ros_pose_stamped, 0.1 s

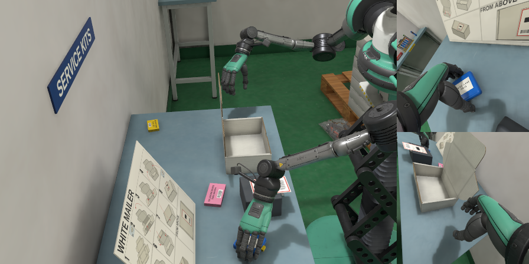R 499 -242 994, -5 18 -98, 70 71 9, 60, tips 15 9 125, 21 84 125, 4 85 125, -13 85 121, -28 86 109. L 523 438 865, -1 -1 -100, -53 -85 1, 89, tips 15 5 125, 21 -99 125, 4 -99 125, -12 -100 122, -28 -99 105. Base. Camera 600 1315 1830, 4 -83 -55, -100 0 -7
right_pose: {position: {x: 0.4990, y: -0.2415, z: 0.9942}, orientation: {x: -0.376, y: -0.922, z: -0.075, w: 0.059}}
right_gripper: {position: 0.0599}
right_thumb: {thumb_x: 0.0151, thumb_y: 0.0095, thumb_z: 0.1247}
right_index: {index_x: 0.0208, index_y: 0.0842, index_z: 0.1255}
right_middle: {middle_x: 0.0044, middle_y: 0.0846, middle_z: 0.1252}
right_ring: {ring_x: -0.0126, ring_y: 0.0848, ring_z: 0.1214}
right_little: {little_x: -0.0278, little_y: 0.0865, little_z: 0.1094}
left_pose: {position: {x: 0.5227, y: 0.4378, z: 0.8651}, orientation: {x: 0.961, y: -0.278, z: -0.001, w: 0.004}}
left_gripper: {position: 0.0888}
left_thumb: {thumb_x: 0.0151, thumb_y: 0.0051, thumb_z: 0.1245}
left_index: {index_x: 0.0211, index_y: -0.0987, index_z: 0.1251}
left_middle: {middle_x: 0.0039, middle_y: -0.0987, middle_z: 0.1253}
left_ring: {ring_x: -0.0122, ring_y: -0.0998, ring_z: 0.1217}
left_little: {little_x: -0.0282, little_y: -0.0991, little_z: 0.1052}
base: {forward: 0.0000, left: 0.0000, turn_left: 0.000}

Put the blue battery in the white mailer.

right_pose: {position: {x: 0.4990, y: -0.2416, z: 0.9944}, orientation: {x: -0.376, y: -0.922, z: -0.075, w: 0.059}}
right_gripper: {position: 0.0604}
right_thumb: {thumb_x: 0.0152, thumb_y: 0.0092, thumb_z: 0.1247}
right_index: {index_x: 0.0208, index_y: 0.0840, index_z: 0.1255}
right_middle: {middle_x: 0.0044, middle_y: 0.0848, middle_z: 0.1252}
right_ring: {ring_x: -0.0126, ring_y: 0.0846, ring_z: 0.1214}
left_pose: {position: {x: 0.5227, y: 0.4381, z: 0.8655}, orientation: {x: 0.961, y: -0.277, z: -0.001, w: 0.004}}
left_gripper: {position: 0.0830}
left_thumb: {thumb_x: 0.0151, thumb_y: 0.0016, thumb_z: 0.1245}
left_index: {index_x: 0.0211, index_y: -0.0937, index_z: 0.1251}
left_middle: {middle_x: 0.0039, middle_y: -0.0947, middle_z: 0.1254}
left_ring: {ring_x: -0.0122, ring_y: -0.0968, ring_z: 0.1217}
left_little: {little_x: -0.0282, little_y: -0.0961, little_z: 0.1067}
base: {forward: 0.0001, left: 0.0001, turn_left: 0.000}
